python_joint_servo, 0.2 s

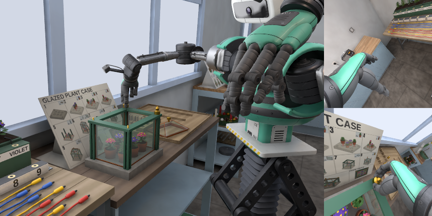R joints 93 68 -97 109 60 -108 127, 438 -398 211, 0 0 -100, 0 -100 0, 17, tips 14 31 123, 24 62 125, 6 64 124, -9 40 59, -21 40 54. L joints 67 122 -35 120 99 -80 32, 301 485 450, 0 1 -100, -91 -42 0, 96, tips 15 12 123, 21 -106 124, 4 -106 125, -13 -107 122, -28 -104 102. Torso joints 370. Base. Camera 527 887 550, -19 -95 -26, -98 18 5
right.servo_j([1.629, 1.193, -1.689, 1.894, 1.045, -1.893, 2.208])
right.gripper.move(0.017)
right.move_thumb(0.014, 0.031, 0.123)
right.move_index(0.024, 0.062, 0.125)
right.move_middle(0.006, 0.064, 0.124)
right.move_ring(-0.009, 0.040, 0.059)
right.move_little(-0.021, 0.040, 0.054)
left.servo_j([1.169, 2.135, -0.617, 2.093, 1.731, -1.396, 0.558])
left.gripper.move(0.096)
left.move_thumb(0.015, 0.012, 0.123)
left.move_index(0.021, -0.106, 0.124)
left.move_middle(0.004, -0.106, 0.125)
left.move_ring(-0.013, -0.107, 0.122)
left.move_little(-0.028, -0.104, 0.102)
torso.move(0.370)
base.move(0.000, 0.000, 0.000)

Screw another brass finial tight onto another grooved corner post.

right.servo_j([1.629, 1.191, -1.686, 1.889, 1.052, -1.895, 2.204])
right.gripper.move(0.002)
right.move_thumb(0.016, 0.042, 0.120)
right.move_index(0.023, 0.058, 0.124)
right.move_middle(0.006, 0.058, 0.123)
right.move_ring(-0.010, 0.041, 0.057)
right.move_little(-0.021, 0.041, 0.052)
left.servo_j([1.169, 2.134, -0.618, 2.091, 1.732, -1.396, 0.557])
